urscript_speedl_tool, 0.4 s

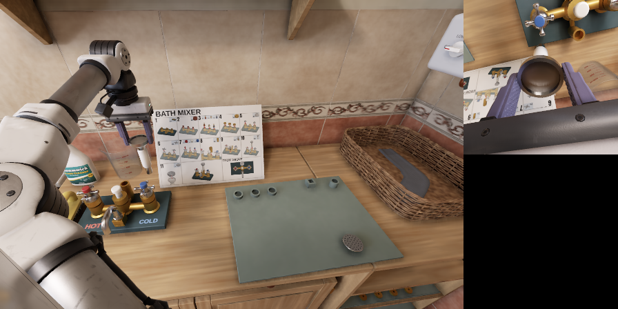R -271 326 498, 0 100 0, -99 0 -11, 56. Base. Head 28 37. Camera 1473, 0 61 80, 100 0 0

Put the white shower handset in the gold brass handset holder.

speedl(in_tool([-0.002, 0.189, 0.044, 0.00, 0.00, 0.00]), a=5)
rq_move(149)
set_base([0.000, 0.000, 0.000])
set_head([0.00, 0.00])
